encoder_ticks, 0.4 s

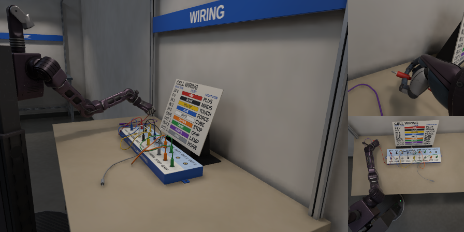R joints 38 3 33 77 -40 -63 67, 591 -449 82, 52 -9 -85, -3 -100 9, 2, tips 15 28 89, 16 48 91, 6 38 53, -8 34 48, -18 35 43. Torso joints 691. Base. Camera -818 -1207 481, 89 38 -25, 40 -92 3
2481,2087,2425,2919,1598,1332,2812,2,15,28,89,16,48,91,6,38,53,-8,34,48,-18,35,43,691,0,0,2048

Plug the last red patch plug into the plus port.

2406,2169,2355,3104,1746,1310,2596,0,17,40,84,18,37,84,6,38,53,-9,35,47,-18,35,42,691,0,0,2048
